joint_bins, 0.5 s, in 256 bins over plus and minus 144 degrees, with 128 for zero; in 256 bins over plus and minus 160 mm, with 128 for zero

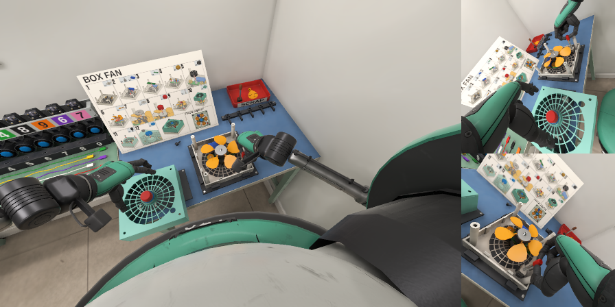R joints -9 41 -29 127 7 -61 35, 359 -145 897, 5 1 -100, 97 23 5, 2, tips 18 33 106, 18 57 108, 6 45 63, -10 43 56, -22 42 51. L joints -19 79 -16 140 41 -41 24, 297 186 963, 0 -2 -100, -79 62 -1, 96, tips 15 12 123, 24 -106 124, 6 -106 125, -10 -40 66, -21 -39 60. Torso joints 392. Base. Head -15 59. Camera 72 -18 1434, 49 -13 -86, -26 -97 0

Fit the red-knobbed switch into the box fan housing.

128 128 128 128 128 128 128 14 128 121 131 126 140 134 128 128 128 128 128 128 128 128 128 128 128 128 128 128 128 128 161 128 109 129 128 147 129 128 143 128 128 128 128 128 128 128 128 128 128 128 128 128
